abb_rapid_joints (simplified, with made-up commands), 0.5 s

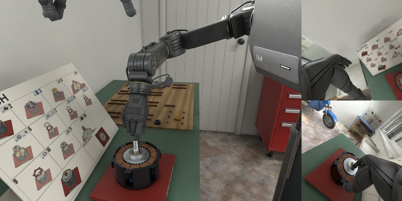R joints 71 25 -85 96 75 -55 -3, 488 37 101, -2 -5 -100, 29 95 -6, 26, tips 13 15 104, 12 70 105, 6 37 62, -9 34 55, -18 33 49. L joints 144 48 -124 102 98 -68 49, 539 223 420, 0 0 -100, -100 0 0, 81, tips 13 10 103, 18 -89 104, 3 -90 105, -11 -90 102, -24 -88 86. Torso joints 791. Base. Camera 477 526 410, -4 -92 -38, -100 5 -3
T_ROB_R: MoveAbsJ [71.3,25.1,-85.1,95.5,74.9,-54.7,-3.5], v10, fine, tool0;
T_ROB_R: g_MoveTo 25.7;
T_ROB_R: Set_thumb [12.8,15.3,104.4];
T_ROB_R: Set_index [12.3,70.2,105.1];
T_ROB_R: Set_middle [5.7,37.0,61.8];
T_ROB_R: Set_ring [-8.6,34.4,54.6];
T_ROB_R: Set_little [-18.0,33.2,48.6];
T_ROB_L: MoveAbsJ [144.3,47.7,-123.9,101.7,97.7,-67.5,49.1], v10, fine, tool0;
T_ROB_L: g_MoveTo 80.6;
T_ROB_L: Set_thumb [12.6,10.4,103.3];
T_ROB_L: Set_index [17.7,-89.0,104.3];
T_ROB_L: Set_middle [3.4,-89.5,105.2];
T_ROB_L: Set_ring [-10.5,-90.1,102.1];
T_ROB_L: Set_little [-23.7,-87.9,85.7];
Set_torso [791.2];
Set_base [0.0,0.0,0.0];

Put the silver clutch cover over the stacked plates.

T_ROB_R: MoveAbsJ [76.3,25.7,-83.4,98.0,78.8,-58.5,-1.7], v100, fine, tool0;
T_ROB_R: g_MoveTo 22.7;
T_ROB_R: Set_thumb [12.7,14.9,104.4];
T_ROB_R: Set_index [12.4,64.0,105.1];
T_ROB_R: Set_middle [5.7,37.0,62.0];
T_ROB_R: Set_ring [-8.7,33.8,55.4];
T_ROB_R: Set_little [-17.5,33.2,49.4];
T_ROB_L: MoveAbsJ [144.3,47.8,-123.9,101.9,97.6,-67.4,49.2], v10, fine, tool0;
Set_torso [792.5];
Set_base [0.0,-0.1,0.0];
